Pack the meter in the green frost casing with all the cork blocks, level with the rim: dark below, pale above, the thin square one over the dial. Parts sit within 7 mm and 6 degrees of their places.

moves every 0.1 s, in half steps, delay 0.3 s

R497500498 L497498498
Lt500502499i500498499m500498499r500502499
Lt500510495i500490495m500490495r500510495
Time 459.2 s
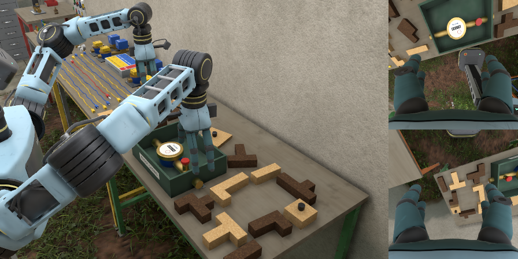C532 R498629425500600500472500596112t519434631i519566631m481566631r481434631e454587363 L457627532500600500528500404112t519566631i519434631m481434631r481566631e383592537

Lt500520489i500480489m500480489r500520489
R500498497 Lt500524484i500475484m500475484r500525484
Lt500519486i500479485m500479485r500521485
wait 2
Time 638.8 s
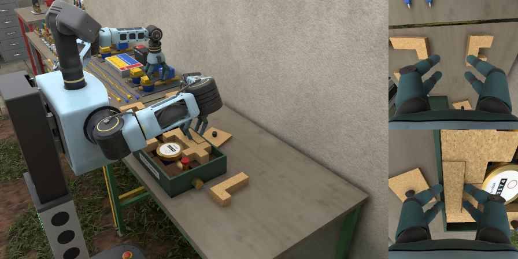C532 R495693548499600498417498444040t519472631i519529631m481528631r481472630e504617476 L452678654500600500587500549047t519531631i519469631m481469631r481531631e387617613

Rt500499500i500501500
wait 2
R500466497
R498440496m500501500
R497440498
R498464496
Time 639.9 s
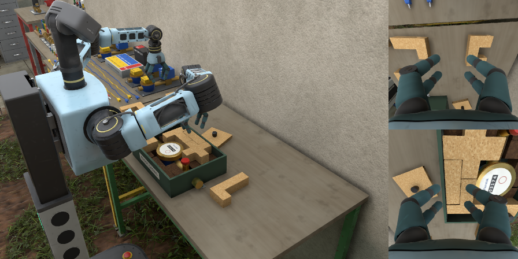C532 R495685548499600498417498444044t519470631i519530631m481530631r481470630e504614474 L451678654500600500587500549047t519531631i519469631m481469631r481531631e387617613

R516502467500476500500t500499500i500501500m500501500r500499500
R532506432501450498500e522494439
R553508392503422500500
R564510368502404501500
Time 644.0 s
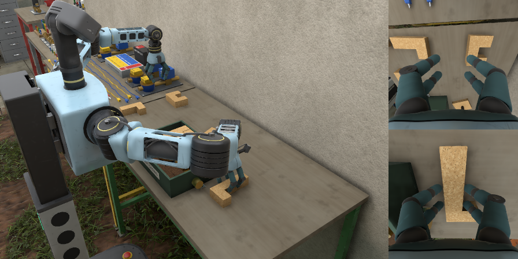C532 R526708488500600500557500418038t519473631i519527631m481528631r481473630e506627418 L452678654500600500587500549047t519531631i519469631m481469631r481531631e387617613

Rt500516494i500474490m500475491r500524491
Rt500526489i500461479m500462481r500538481
Rt500525490i500463481m500464482r500536483
Rt500522492i500465483m500467484r500533485
Rt499520492i500467484m500468485r500530486
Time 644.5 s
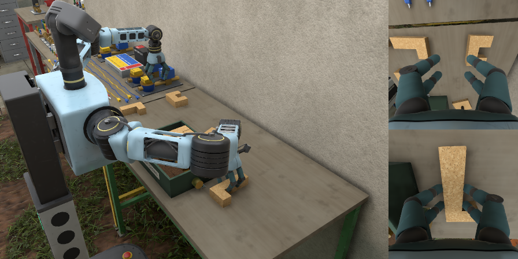C532 R526708488500600500557500418031t519476630i519524631m481524631r481476630e506627418 L452678654500600500587500549047t519531631i519469631m481469631r481531631e387617613

Rt499519493i500469486m500470487r500529488
Rt500518493m500471487r500528488
Rt500518494i500470487m500471488r500527489
Ri500471487m500472488
R498494499
R498464499t500517494
R494428505r500526489
R476398527e500462510
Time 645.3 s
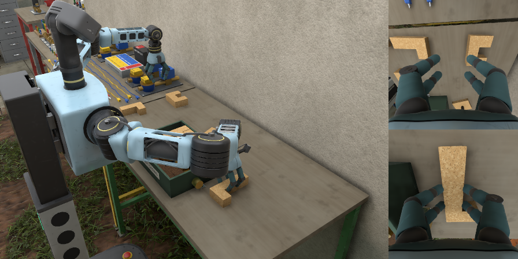C532 R526708488500600500557500418030t519477630i519523631m481524631r481477630e506627418 L452678654500600500587500549047t519531631i519469631m481469631r481531631e387617613

R455386556500502500500
R433394584
R418414603
R407444618
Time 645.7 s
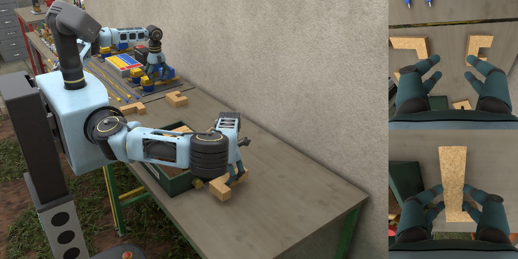C532 R525699489500600501557500418030t519477630i519523631m481524631r481477630e506625417 L452678654500600500587500549047t519531631i519469631m481469631r481531631e387617613

R401470626500502503500e519466626
R396486629e511472640
R395492631
R395494631
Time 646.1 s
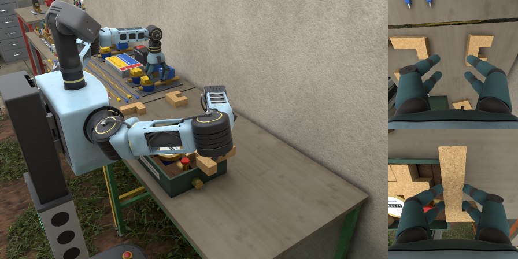C532 R513684505501600500556500417030t519477630i519523631m481524631r481477630e509617429 L452678654500600500587500549047t519531631i519469631m481469631r481531631e387617613

R395496631
R395496631502502501500
R393496630
R393496630e437504641
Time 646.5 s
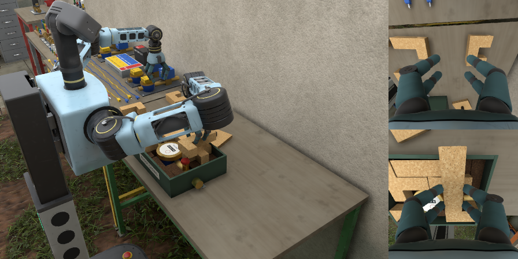C532 R496682527500600499556500417030t519477630i519523631m481524631r481477630e510613453 L452678654500600500587500549047t519531631i519469631m481469631r481531631e387617613

R398498623503502500500
R419508599
R443518567
R470522535
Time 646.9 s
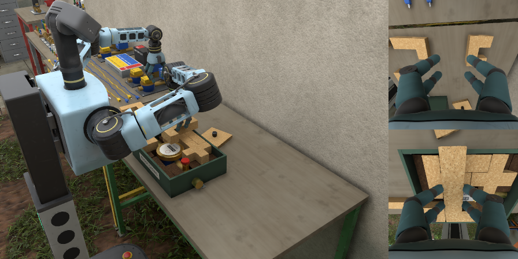C532 R479681548500600499555499416030t519477630i519523631m481524631r481477630e502613477 L452678654500600500587500549047t519531631i519469631m481469631r481531631e387617613

R487518513
hold
R498504499
hold
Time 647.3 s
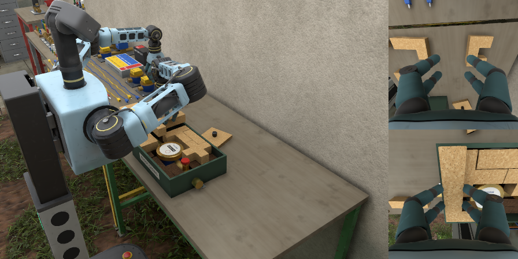C532 R468684563500600499554499416030t519477630i519523631m481524631r481477630e493615492 L451678654500600500587500549047t519531631i519469631m481469631r481531631e387617613

hold
hold
hold
hold
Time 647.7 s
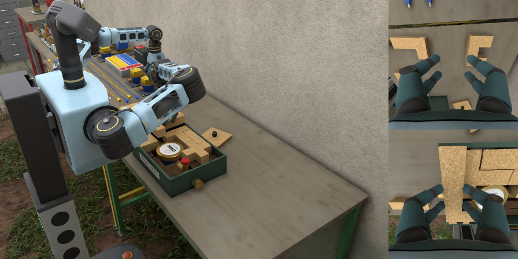C532 R467685563500600500554500416030t519477630i519523631m481524631r481477630e493616492 L452678654500600500587500549047t519531631i519469631m481469631r481531631e387617613

hold
R501498496
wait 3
R498502496
R496508495
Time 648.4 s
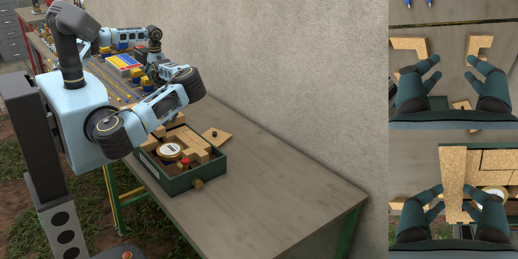C532 R468685563500600500554500416030t519477630i519523631m481524631r481477630e493616492 L452678654500600500587500549047t519531631i519469631m481469631r481531631e387617613

R496516495
R498522496
R498520496
R500516497
hold
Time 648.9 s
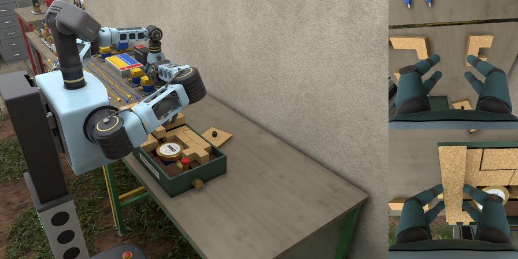C532 R467686563500600500554500416030t519477630i519523631m481524631r481477630e493616492 L452678654500600500587500549047t519531631i519469631m481469631r481531631e387617613

hold
hold
hold
R500516497500502497500
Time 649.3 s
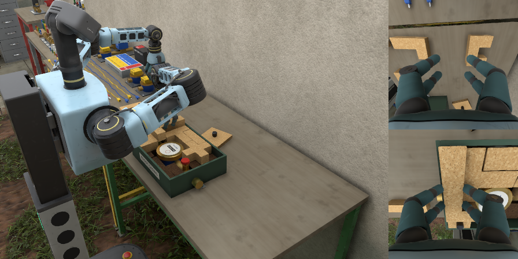C532 R467689563500600500554500416030t519477630i519523631m481524631r481477630e493618492 L452678654500600500587500549047t519531631i519469631m481469631r481531631e387617613

R501530496
R500530497
hold
hold
hold
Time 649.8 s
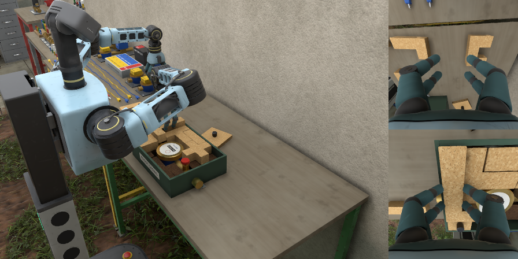C532 R467692563501600500554499416030t519477630i519523631m481524631r481477630e493619493 L452678654500600500587500549047t519531631i519469631m481469631r481531631e387617613

Rt500513497i500477492m500478492r500521493
Rt500504499i500492498m500492498r500507498
Rt500499500i500501500m500501500r500499500
Rt500497500i500503500m500503500r500497500
Rt500496500i500504500m500504500r500496500
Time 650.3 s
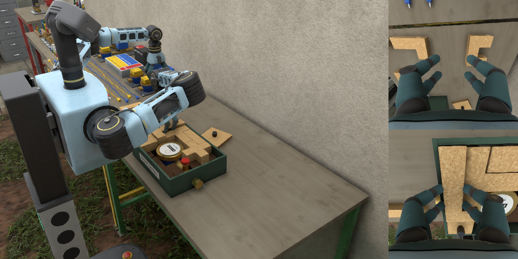C532 R467694563501600500554499416031t519476630i519524631m481524631r481477630e493620493 L452678654500600500587500549047t519531631i519469631m481469631r481531631e387617613

hold
Rm500503500
Ri500502500
Ri500502500m500502500
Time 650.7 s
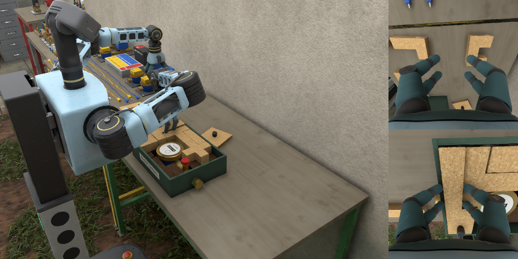C532 R467694563501600500554499416038t519473630i519527631m481527631r481474630e493620493 L452678654500600500587500549047t519531631i519469631m481469631r481531631e387617613

Ri500502500m500502500
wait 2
R500468497
R501440496
R501440496r500499500
R498462496t500499500i500501500r500498500
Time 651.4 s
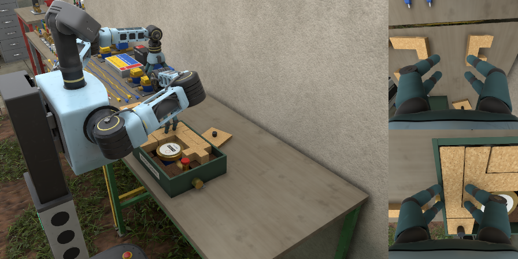C532 R467693563501600500554499416041t519472630i519529631m481530631r481472630e493619493 L452678654500600500587500549047t519531631i519469631m481469631r481531631e387617613

hold
Rt500498501r500498501
hold
hold
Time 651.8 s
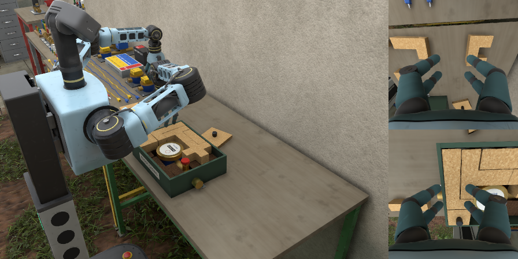C532 R468685562501600500554499416042t519471630i519530631m481530631r481471630e493616492 L452678654500600500587500549047t519531631i519469631m481469631r481531631e387617613

R516498469 L518520506514500508500
R536496440 L538544519528500516500
R561492403 L564572532543500526500
R577490383 L578586537552500530500e631552467
R583490369e560480369 L570578534549502525500
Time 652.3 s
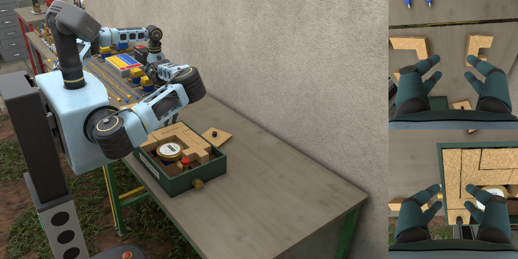C532 R468685561501600500554499416044t519469631i519530631m481530631r481469631e496615488 L453680655498600503587500549047t519531631i519469631m481469631r481531631e391618612

R584490365499500502500e549486364 L553560523538502519500
R582488364e538490358 L530536513525502509500
R582488364 L515518507516500505500
R583488362 L506508502
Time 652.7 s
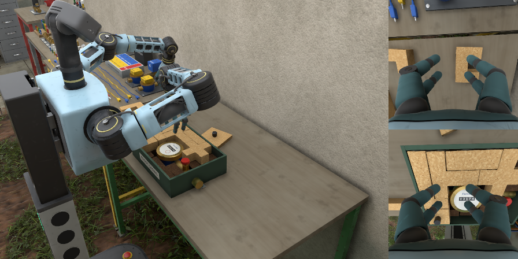C532 R481684542501600501554500416044t519469631i519530631m481530631r481469631e506612468 L464693662482594528587502549047t519531631i519469631m481469631r481531631e410625607

R585490363
R586490362
R585490363 L498498499
R585490363497500500500e467526366
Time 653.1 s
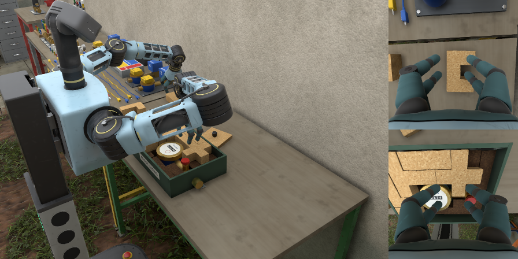C532 R493682523500600501554501416044t519469631i519530631m481530631r481469631e510612449 L467696664479591536587501549047t519531631i519469631m481469631r481531631e414628605

R584490365e458530374
R585490363e451534387
R582490367e448536400
R573492382
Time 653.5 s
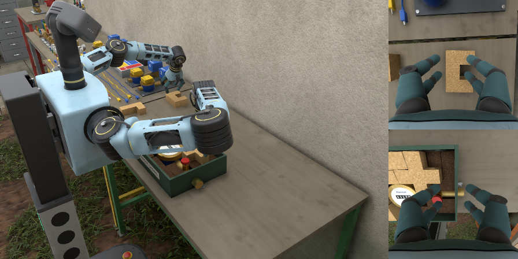C532 R509680498500600501554501416044t519469631i519530631m481530631r481469631e505617419 L467697664479591536587500549047t519531631i519469631m481469631r481531631e414628605

R559492404
R537496438
hold
hold
